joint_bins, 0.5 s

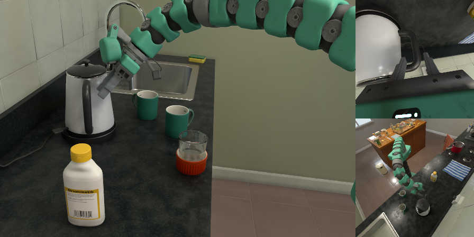R joints 44 25 8 6 37 23 -71, 636 -568 186, 66 9 -74, -5 100 8, 44. Torso joints 447. Camera 632 260 512, -23 -87 -44, -97 22 6

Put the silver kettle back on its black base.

130 123 131 132 123 129 123 103 128
